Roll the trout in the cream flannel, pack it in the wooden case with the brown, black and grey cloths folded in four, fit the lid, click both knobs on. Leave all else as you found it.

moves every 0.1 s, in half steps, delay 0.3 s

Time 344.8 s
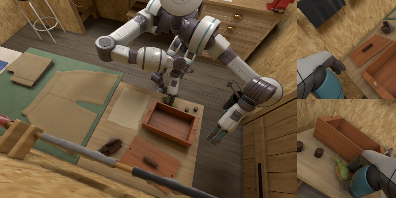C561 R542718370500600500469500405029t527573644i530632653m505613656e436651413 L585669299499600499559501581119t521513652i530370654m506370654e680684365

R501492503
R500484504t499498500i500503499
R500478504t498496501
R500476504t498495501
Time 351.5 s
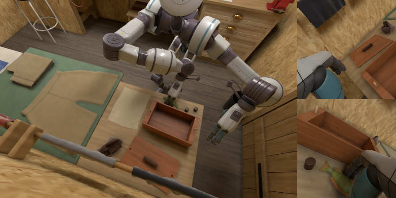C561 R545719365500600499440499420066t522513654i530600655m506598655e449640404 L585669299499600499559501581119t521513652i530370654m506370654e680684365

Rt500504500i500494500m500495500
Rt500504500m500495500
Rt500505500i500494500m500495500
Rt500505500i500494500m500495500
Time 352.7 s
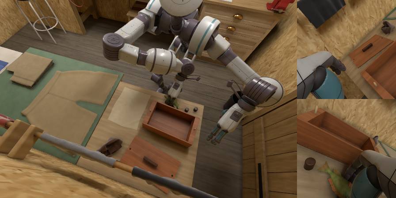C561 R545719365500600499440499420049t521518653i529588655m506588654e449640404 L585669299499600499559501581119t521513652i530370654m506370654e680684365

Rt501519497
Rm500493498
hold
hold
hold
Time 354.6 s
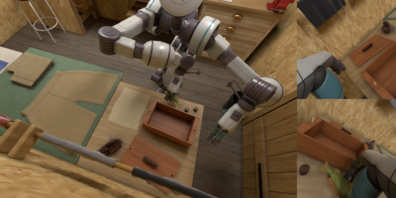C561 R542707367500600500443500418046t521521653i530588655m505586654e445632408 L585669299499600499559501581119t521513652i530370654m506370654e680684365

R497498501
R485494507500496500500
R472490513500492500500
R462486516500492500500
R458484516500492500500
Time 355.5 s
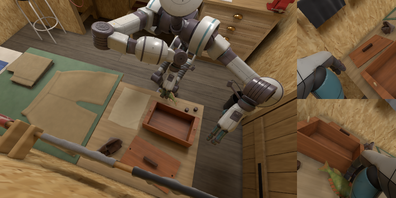C561 R532703371500600499450500413046t521521653i530588655m505586654e433630418 L585669299499600499559501581119t521513652i530370654m506370654e680684365

R439494520500488500500
R435498520500488500500
R430498516500486500500e437506583
R427498513500486500500e438504592
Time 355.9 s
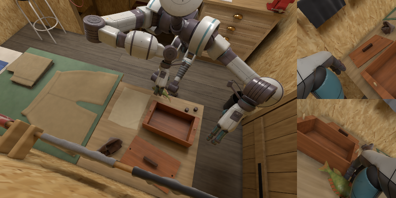C561 R519701375500600500459500409046t521521653i530588655m505586654e420630432 L585669299499600499559501581119t521513652i530370654m506370654e680684365

R423500507501486498500e442508598
R420502502501486498500
R424500497500486500500
R427500494500486500500
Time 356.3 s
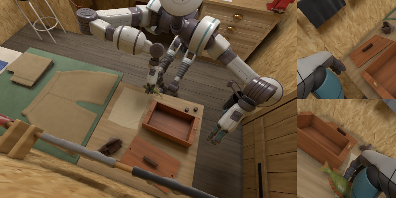C561 R501701377500600500470500405046t521521653i530588655m505586654e406631452 L585669299499600499559501581119t521513652i530370654m506370654e680684365

R433500485498488499500
R436504476498490499500e481508555
R439510464500492500500
R438514455500492500500
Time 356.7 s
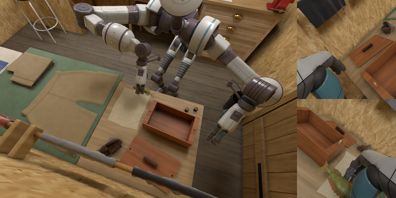C561 R485701375500600500480500402046t521521653i530588655m505586654e398635470 L585669299499600499559501581119t521513652i530370654m506370654e680684365

R443520453500494500500
R450524456498494499500
R464526465498494499500
R478526474498496499500
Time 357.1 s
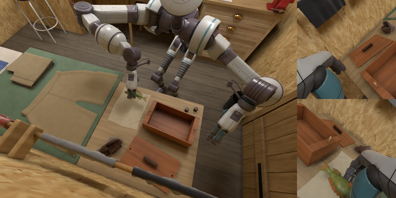C561 R474704366500600501485501401046t521521653i530588655m505586654e396638475 L585670299499600499559501581119t521513652i530370654m506370654e680684365

R489532483
R493540491e500518494
R496544494e500516494
R497540497
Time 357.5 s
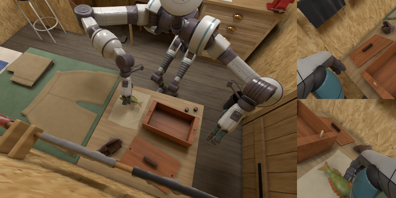C561 R468711360501600500488500401046t521521653i530588655m505586654e395643475 L585669299499600499559501581119t521513652i530370654m506370654e680684365

R500524500
R500508500
hold
hold
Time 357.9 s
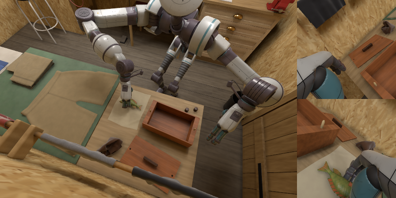C561 R467718359501600500488500401046t521521653i530588655m505586654e395646474 L585669299499600499559501581119t521513652i530370654m506370654e680684365

Rt502514498i500491499m501495499
Rt501505500i500497500m500498500
Rt500499500i500501500m500501500
hold
hold
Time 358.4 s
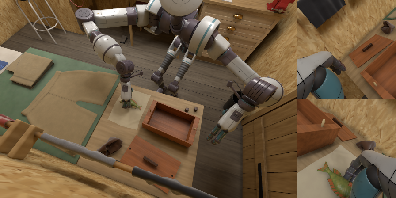C561 R467718359501600500488500401047t522520653i530588655m506587655e395646474 L585669299499600499559501581119t521513652i530370654m506370654e680684365

Rt500499500i500501500m500501500
Rt500497500i500503500m500503500
Rt500494500i500510500m500510500
Rt500492500i500511500m500513500
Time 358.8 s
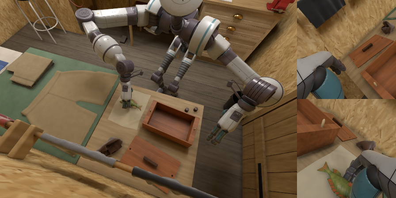C561 R467718359501600500488500401050t521518653i530590655m505588654e395646474 L585669299499600499559501581119t521513652i530370654m506370654e680684365

Ri500510500m500512500
Rt500498500
Rt500501500
Rt500502500
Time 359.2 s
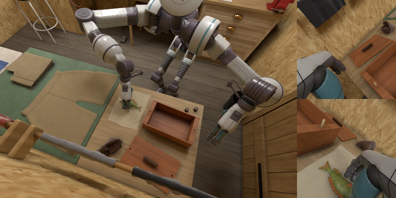C561 R467718359501600500488500401071t521510653i530602655m505602655e395646474 L585669299499600499559501581119t521513652i530370654m506370654e680684365

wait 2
R500476500 L492502503t500497501i500503501m500503500
R500454500 L484504509t500494501i500507501m500507500
R500454500499498502500 L478504513t500491501i500510501m500510500
R499468502 L473506515500498500500t500490500i500510500m500511500
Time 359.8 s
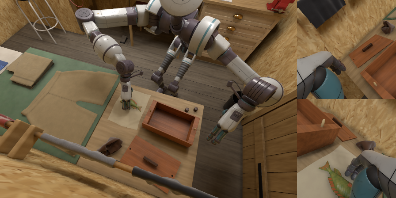C561 R467717359501600500488500401071t521512653i530603655m505604654e395645474 L584670299499600499559501581119t521513652i530371654m506371654e680684365

R497478503 L465508519500496500500t500490500i500509500m500511500
R493486506500498500500 L457508522500494500500t500489500i500509500m500510500
R492490510 L450506530500494500500t500489500i500510500m500510500
R488490515498498499500 L444508535499494502500t500489500i500510500m500510500e500454489
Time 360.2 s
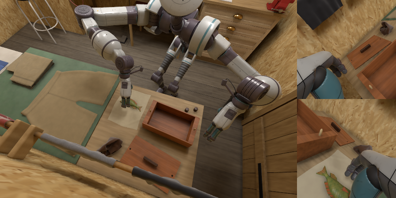C561 R467709360500600499489499401071t521512653i530603655m505604654e395641475 L578671303500600499558501582095t522500653i530385655m506384654e681679364

R487492517498498499500 L446508535499494502500t500489500i500510500m500511500e479488477
R488494515 L447508533t500489500i500510500m500511500e456528464
R488496515500498500500 L445510533502496501500t500490500i500511500m500511500e443544457
R484494520 L433512541502494501500t500491500i500511500m500511500e425550448
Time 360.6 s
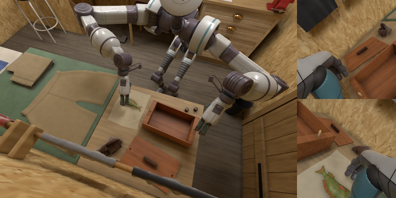C561 R465706363500600498491498400071t521512653i530603655m505604654e394641480 L565673311500600499553501585065t522485653i530399655m506399655e680671361

R481494527498498499500 L422514554500492500500t500491500i500506500m500506500
R481496529498496499500 L415514560500492500500t500492500i500506500m500505500e398544442
R483496528 L413514561501492498500t500498500m500504500e410510445
R488498525498498499500 L415518560501494498500t500502500i500502500m500501500e425478450
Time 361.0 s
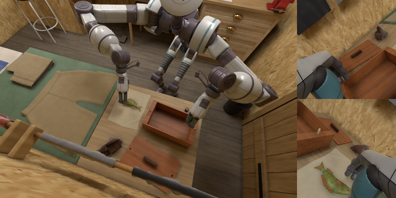C561 R461705368500600498493498400071t521512653i530603655m505604654e393641487 L550676321499600500549501587042t522473653i530410655m506411654e664681350

R493498525498498499500 L422518560500494500500t500493498i500507498m500503499e433466457
R497500525 L426520560499498502500t500499500i500501500m500501500e439464464
R502500522500498500500 L428522560499504502500t500497500i500502500e446460469
R504504523 L430526561501506503500t501491498i500505499m500504499e447458471
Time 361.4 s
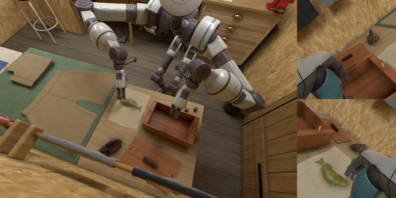C561 R459705373500600497494497400071t521512653i530603655m505604654e391642495 L532679334500600499544501590033t522469652i530417654m506414654e646679339

R506504524 L433528564501508503500t500500501i500498500m499500500e442466474
R506508524 L435532565499508502500t500503501m500499501e435476475
R505508521 L437532564499508502500m500498501e429490478
R506508519 L443534560499506502500i500499500e432488481
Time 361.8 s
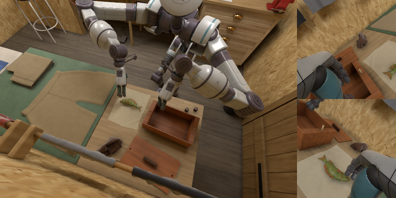C561 R459705378500600497495497400071t521512653i530603655m505604654e391642499 L518685346500600499548501588026t522464652i530419654m506416654e633671332

R504510517 L448538553499506502500e437496485
R502510511 L454538547499506502500e440512490
R502510507 L461540541499506502500e446524495
R502512501 L468542535
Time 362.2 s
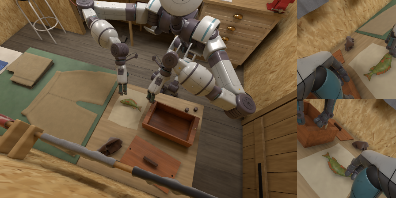C561 R460707382500600497495497400071t521512653i530603655m505604654e391643503 L504693360499600497552503585034t522470653i530415654m506415655e617669327

R503514499 L472546530
R503514499e499502497 L476550525
R503514499e499502497 L479552522
R503516499e499506497 L484550520
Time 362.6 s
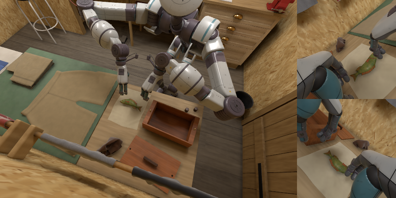C561 R461710383500600497495497400071t521512653i530603655m505604654e391645503 L497703367498600497554504584034t522470653i530415654m506415655e606675327

R502514501e502506494 L488544515
R502508501e501502496 L493524508
hold
hold
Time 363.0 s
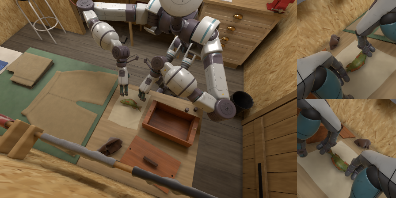C561 R461713383500600497495497400071t521512653i530603655m505604654e391646502 L493713371498600497554504584034t522470653i530415654m506415655e601681328

Rt500501500 L501500498
R500502500t500504500i500497500m500496500 L501502498
R500504500t500508500i500493500m500493500 L500504500
R500508500t500510500i500490500m500490500 L500506500
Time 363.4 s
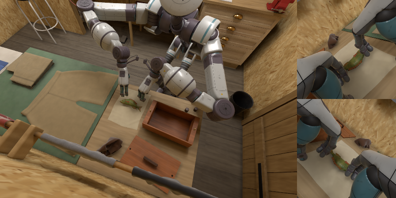C561 R461713383500600497495497400070t521513653i530603655m505603654e391646502 L493713371498600497554504584034t522470653i530415654m506415655e601682328

R500508500t500511500i500489500m500489500 L500508500
R500508500t500510500i500489500m500489500 L500508500
R500508500t500508500i500494500m500495500 L500508500
R500510500t500502500i500496500m500496500 L500510500
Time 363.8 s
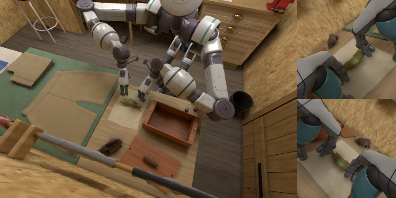C561 R461715383500600497495497400046t521524653i530591655m505591655e391646502 L493715371498600497554504584034t522470653i530415654m506415655e601683328

R500508500t500498500m500499500 L500510500
R500508500t500503499i500496499m500497499 L500510500
R500508500t500501500i500500499m500499500 L500510500
R500510500t500502500i500499500 L500508500
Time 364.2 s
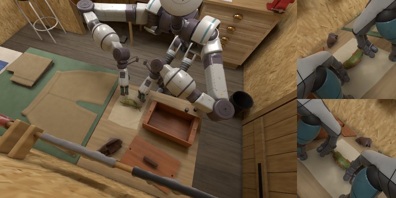C561 R461717383500600497495497400037t521528653i530586655m505586655e391648502 L493717371498600497554504584034t522470653i530415654m506415655e602684329

R500508500t500506499i500496499m500498499 L500506500
R500506500t500501500i500501500m500501500 L500508500
R498506499 L500510500
Rt500497501i500503501 Lt500501500
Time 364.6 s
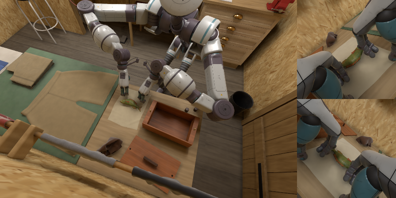C561 R461718383500600497495497400032t522531653i530583654m505585654e390649501 L493718371498600497554503584034t522469653i530415654m506415655e602685329

hold
R501502498
hold
Rt500501500i500498500m500498500 Lt500500501i500501500m500502499
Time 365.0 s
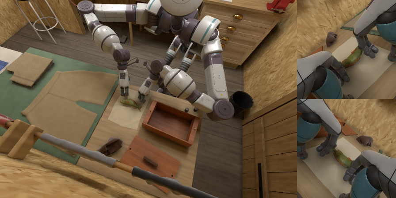C561 R461719383500600497495497400034t522531653i530586655m505586654e390649501 L493718371498600498554503584034t521469653i530415654m506415655e602685329

Rt500505500i500495500m500495500 L498506499t500496500i500504500m500506499
Ri500495500 L498504499m500505500
Rt500505500i500494500m500495500 L501504498t500495500i500504500m500504500
Rt500504500i500494500m500495500 Li500504500m500504500
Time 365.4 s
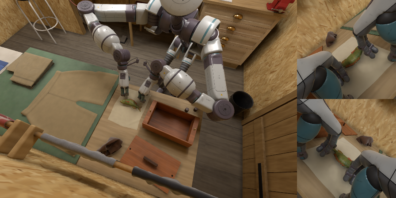C561 R462719383500600497495497400029t521533653i530582655m505583654e390649501 L493718371498600498554503584030t521468653i530417654m506418654e602685329

Rt500504500i500494500m500495500 Lt500495500i500504500m500505500
Rt500505500i500494500m500495500 Lt500494500i500504500
Rt500505500i500494500m500495500 Li500504500m500504500
Rt500505500i500494500m500495500 Lt500494499i500504500m500505500
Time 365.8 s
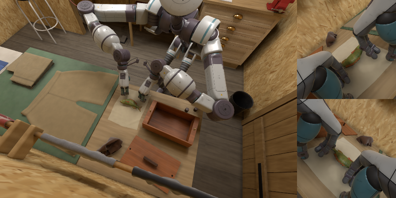C561 R462719383500600497495497400018t521538653i530575655m505577654e390649501 L494718371498600497554503584022t521465654i530422654m506424654e602685329

Rt500505500i500494500m500495500 Lt500493499i500505500
Rt500506500i500494500m500495500 Li500505500m500505500
Rt500506500i500493500m500495500 Lt500495500i500505500m500505500
Rt500506500i500493499m500495500 Lt500496500i500505500m500505500
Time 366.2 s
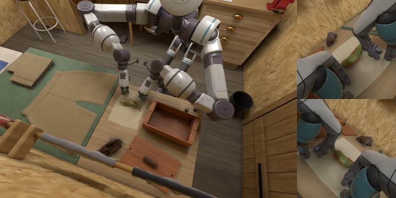C561 R462719383500600497495497400007t521542654i530569655m505571655e390649501 L494718371498600497554503584012t521460653i530426655m506428654e602685329

Rt500506500m500495500 Lt500495500i500505500m500505500
R498504499t500507499i500497499m500494500 Lt500494500i500505500m500505500
Rt500509499 Lt500494500i500506500m500505500
Rt501511497i500493498m501498499 Lt500493499i500506499
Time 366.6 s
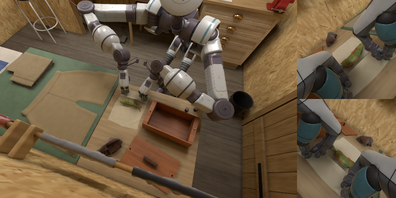C561 R462719383500600497495497400000t521547654i530562655m505565655e390649501 L494718371498600497554503584002t521456654i530433655m506435654e602685329

Rt502521493i499486495m501496497 Lt500493499
Rt503530487i498479491m501492495 Lt500492499
Rt504532485i498479490m501492495
Rt504532486 Lt501493498i500504499m500502499
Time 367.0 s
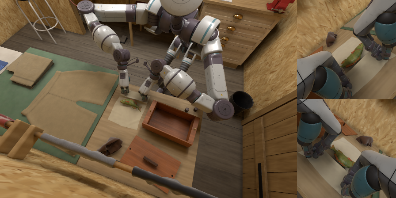C561 R461719383500600497495497400000t521550654i530562655m506561654e390649501 L494718371498600497554503584000t521452654i530437655m506439655e602685329

Lt502484494i499511496m500505498
Rt504529488i498479491m500494497 Lt502481493i499513495m501505497
Rt503515493i499491496m499503499 Lt502493496i500502498m500495499
Rt501490499i500511500m499513501 Lt501512500i500486501m499484501
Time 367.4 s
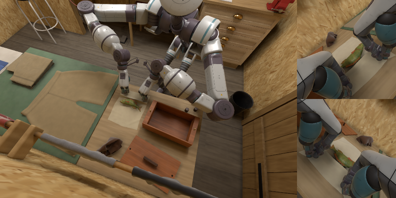C561 R461719383500600497495497400000t521552653i530563655m507560653e390649501 L494718371498600497554503584000t521450654i530437655m506441654e602685329

Rt501478500i501524500m499526502 Lt501520501i500478501m500474502
Rt501479501i500524500m500522502 L498502499t501525501i500480501m500482500
Rt500482501i500521499m500515501 Lt500522500i500481499m501487500
Rt500487500i499507499m500506500 Lt500517499i500490498
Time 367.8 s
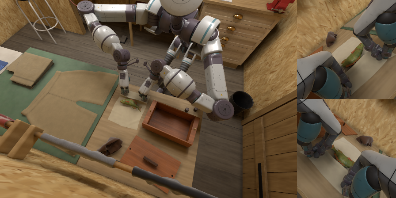C561 R461719383500600497495497400018t521540653i530577655m506579655e390649501 L493718371498600497554504584018t522460653i530422655m505420655e602685329

Rt500490500i500501500 Lt500512499i500497499
Rt500492500
Lt499499500i500500501m500502499
Lt500484499i500505499m500505498
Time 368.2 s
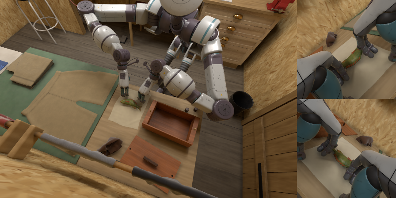C561 R461719383500600497495497400042t522527653i530589655m506589655e390649501 L493718371498600497554503584047t522478652i530410654m506412655e602685329

Lt501472496i500512497m500508497
Rt499498501 Lt502469494i500516496m500508498
Rt499499501 Lt501481496m500506499
Rt499500501 Lt498518505i500490503m500492503
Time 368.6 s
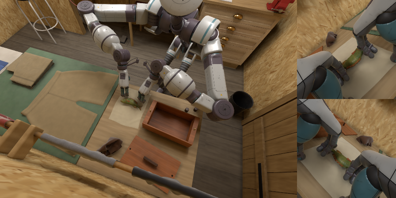C561 R461719383500600497495497400044t522524653i530588655m506589655e390649501 L493718371498600497554503584019t523459650i530419652m506419652e602685329

Rt499501501 Lt498525506
hold
Rt498501500 Lt499511501m500497500
Lt499507501
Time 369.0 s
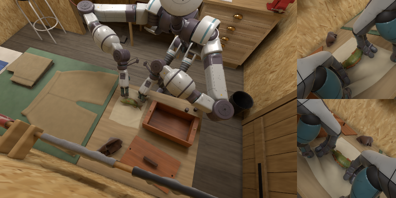C561 R461719383500600497495497400043t522525654i530588655m506589655e390649501 L493718371498600497554504584028t522463652i530415654m506415654e602685329

R498504499502500501500t498501500 L500504500503500499500t499506501
R499506497504500501500t498502500 L500504500505500498500t499506501
R499506497504500500500t499502500 L499506497503500497500
R498506499504500500500t499502499 L501506498503502497500
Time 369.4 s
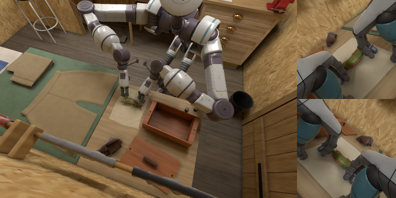C561 R461719383500600498495498400042t521526654i530588655m506589655e391649501 L493718371499600498554502584040t521472653i530412655m506412654e602685329

R498504499
Rt499501499 L500506500501500498500
Rt501500500 Lt500499500
Ri499500500 Lt500498499
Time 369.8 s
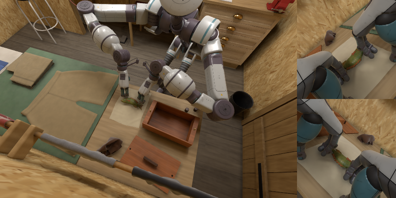C561 R461719383500600501495501400040t520528653i530588655m506589655e391648499 L493718371500600500554500584043t521476654i530412655m506412654e602685329

Ri499499500m500499500
R498504499500500500500t500503500i500495500m500496500 Lt500494500i500503500m500504500
R498506499498500499500t500505500i500494500m500495500 L502506501500500500500i500504500m500505500
Ri500494500m500495500 Li500505500m500505500
Rt500504500i500494500m500495500 Lt500495500i500505500m500505500
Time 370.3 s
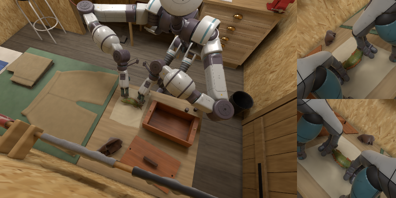C561 R462719382500600500495500400038t521528653i530587655m506587655e391648499 L493718371500600500554500584040t521473653i530413654m506412654e602685329

Rt500504500i500494500m500495500 Lt500495500i500505500m500505500
R498506499t500505500i500494500m500495500 Lt500495500i500505500m500505500
Rt500505500i500493500m500495500 Lt500494500i500505500m500505500
Rt500505500i500493499m500495500 Lt500494500i500506500m500505500
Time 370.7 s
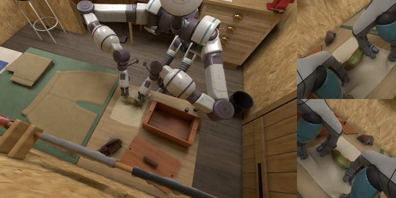C561 R462719383500600499495499400028t521533653i530580655m506581655e391648500 L493718371499600500554500584028t521467654i530417655m506419654e602685329

Rt500505500i500492499m500495500 Lt500494500i500506500m500505500
Rt500505500i500493499m500494500 L500506500498500499500t500493500i500506500m500505500
Rt500505500i500495500m500494500 Lt500493499i500506500m500505500
Rt500506500i500495500m500494500 Lt500492499i500506500m500505500
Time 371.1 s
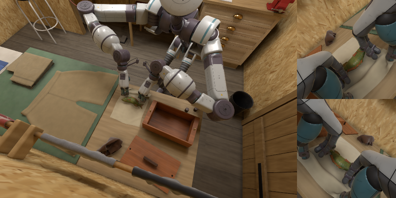C561 R462719383501600499495499400015t521538653i530572655m506574655e391649500 L493718371499600500554500584017t521462654i530424655m506426655e602685329

Rt500506500i500495500m500494500 Lt500492499i500507500m500505500
Rt500507500i500494500m500494500 Li500507500m500505500
Rt500508499i500494499m500494499 Lt500495500i500508499m500505500
Rt500509499 Lt500496500i500507499m500505500
